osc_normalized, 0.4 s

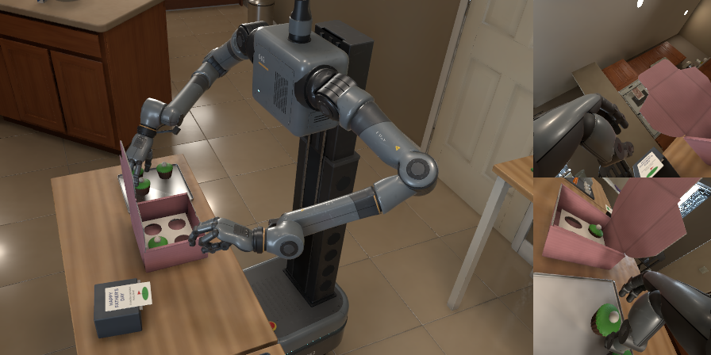R 490 -223 77, 10 -7 -99, 76 65 3, 68, tips 17 5 123, 27 89 124, 6 90 125, -13 40 66. L 499 304 220, 67 -39 -63, -54 34 -77, 24, tips 17 -27 123, 25 -67 125, 6 -67 125, -13 -40 67. Base. Camera 850 1164 1129, -42 -68 -60, -87 49 5

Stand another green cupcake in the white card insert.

[0.000, -0.001, -0.185, 0.000, 0.000, 0.000, -0.41, 0.000, 0.000, 0.000, 0.000, 0.000, 0.000, 0.000, 0.000, 0.000, 0.000, 0.000, 0.000, 0.000, 0.000, 0.000, 0.000, 0.000, 0.000, 0.49, 0.000, 0.000, 0.000, 0.000, 0.000, 0.000, 0.000, 0.000, 0.000, 0.000, 0.000, 0.000, 0.000, 0.000, 0.000]
